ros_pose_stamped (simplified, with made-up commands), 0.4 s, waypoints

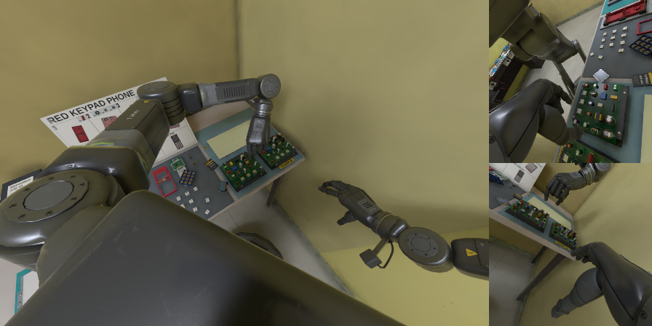R 331 -149 904, 19 23 -95, 63 72 30, 96, tips 15 -12 123, 21 106 124, 4 106 125, -13 107 122, -28 104 102. L 407 165 925, 0 1 -100, 97 23 1, 31, tips 15 -15 124, 15 -79 126, 6 -43 74, -10 -40 66, -21 -39 60. Base. Head 26 57. Camera 61 29 1423, 48 24 -85, 44 -90 -1
right_pose: {position: {x: 0.3305, y: -0.1488, z: 0.9044}, orientation: {x: 0.347, y: 0.925, z: 0.142, w: 0.051}}
right_gripper: {position: 0.0960}
right_thumb: {thumb_x: 0.0149, thumb_y: -0.0120, thumb_z: 0.1231}
right_index: {index_x: 0.0211, index_y: 0.1057, index_z: 0.1242}
right_middle: {middle_x: 0.0040, middle_y: 0.1063, middle_z: 0.1253}
right_ring: {ring_x: -0.0125, ring_y: 0.1067, ring_z: 0.1216}
right_little: {little_x: -0.0282, little_y: 0.1044, little_z: 0.1022}
left_pose: {position: {x: 0.4070, y: 0.1653, z: 0.9248}, orientation: {x: -0.621, y: -0.784, z: -0.004, w: 0.000}}
left_gripper: {position: 0.0307}
left_thumb: {thumb_x: 0.0150, thumb_y: -0.0154, thumb_z: 0.1243}
left_index: {index_x: 0.0153, index_y: -0.0791, index_z: 0.1257}
left_middle: {middle_x: 0.0057, middle_y: -0.0433, middle_z: 0.0738}
left_ring: {ring_x: -0.0100, ring_y: -0.0404, ring_z: 0.0657}
left_little: {little_x: -0.0213, little_y: -0.0389, little_z: 0.0595}
base: {forward: 0.0000, left: 0.0000, turn_left: 0.000}
head: {pan: 0.450, tilt: 0.999}

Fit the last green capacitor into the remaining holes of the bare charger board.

right_pose: {position: {x: 0.3300, y: -0.1478, z: 0.9049}, orientation: {x: 0.347, y: 0.926, z: 0.142, w: 0.052}}
right_ring: {ring_x: -0.0126, ring_y: 0.1067, ring_z: 0.1216}
left_pose: {position: {x: 0.3803, y: 0.2240, z: 0.9883}, orientation: {x: -0.396, y: -0.918, z: -0.002, w: 0.002}}
left_gripper: {position: 0.0359}
left_thumb: {thumb_x: 0.0151, thumb_y: -0.0121, thumb_z: 0.1242}
left_index: {index_x: 0.0153, index_y: -0.0822, index_z: 0.1256}
left_middle: {middle_x: 0.0057, middle_y: -0.0433, middle_z: 0.0739}
left_ring: {ring_x: -0.0100, ring_y: -0.0406, ring_z: 0.0658}
left_little: {little_x: -0.0210, little_y: -0.0389, little_z: 0.0595}
